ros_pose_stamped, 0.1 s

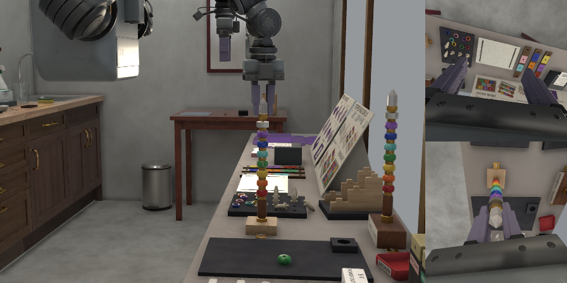R 415 20 1108, 0 0 -100, 98 18 0, 23. L 295 445 1233, 0 0 -100, 0 100 0, 94. Base. Camera 409 -1334 1242, -9 98 -15, 100 9 0
right_pose: {position: {x: 0.4149, y: 0.0201, z: 1.1077}, orientation: {x: -0.641, y: -0.767, z: -0.001, w: 0.001}}
right_gripper: {position: 0.0233}
left_pose: {position: {x: 0.2955, y: 0.4454, z: 1.2331}, orientation: {x: 0.000, y: -1.000, z: 0.000, w: 0.000}}
left_gripper: {position: 0.0940}
base: {forward: 0.0000, left: 0.0000, turn_left: 0.000}

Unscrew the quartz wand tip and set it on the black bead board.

right_pose: {position: {x: 0.4149, y: 0.0199, z: 1.1065}, orientation: {x: -0.442, y: -0.897, z: -0.004, w: -0.002}}
right_gripper: {position: 0.0000}
left_pose: {position: {x: 0.2954, y: 0.4455, z: 1.2334}, orientation: {x: 0.000, y: -1.000, z: 0.000, w: 0.000}}
base: {forward: -0.0002, left: -0.0001, turn_left: -0.001}
